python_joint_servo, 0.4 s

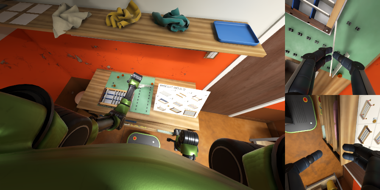R joints 1 -49 140 0 -109 -1, 187 -223 971, 38 0 -93, 93 -1 38, 45, tips 0 -32 130, 12 31 130, -12 30 130. L joints -10 13 84 -21 -64 -144, 601 161 931, -1 -2 -100, 93 37 -2, 0, tips 0 8 144, 12 -7 147, -12 -7 146. Torso joints 768. Base. Camera 94 11 1754, 45 8 -89, 18 -98 0
right.servo_j([0.020, -0.849, 2.446, -0.005, -1.905, -0.014])
right.gripper.move(0.045)
right.move_thumb(0.000, -0.032, 0.130)
right.move_index(0.012, 0.031, 0.130)
right.move_middle(-0.012, 0.030, 0.130)
left.servo_j([-0.179, 0.224, 1.465, -0.372, -1.112, -2.514])
left.gripper.move(0.000)
left.move_thumb(0.000, 0.008, 0.144)
left.move_index(0.012, -0.007, 0.147)
left.move_middle(-0.012, -0.007, 0.146)
torso.move(0.768)
base.move(0.000, 0.000, 0.000)

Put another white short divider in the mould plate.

right.servo_j([0.019, -0.849, 2.446, -0.005, -1.905, -0.012])
right.move_thumb(0.000, -0.032, 0.129)
right.move_index(0.012, 0.030, 0.130)
left.servo_j([0.014, 0.117, 1.608, -0.511, -1.317, -2.217])
left.move_thumb(0.000, 0.000, 0.141)
left.move_index(0.012, 0.000, 0.144)
left.move_middle(-0.012, -0.001, 0.143)
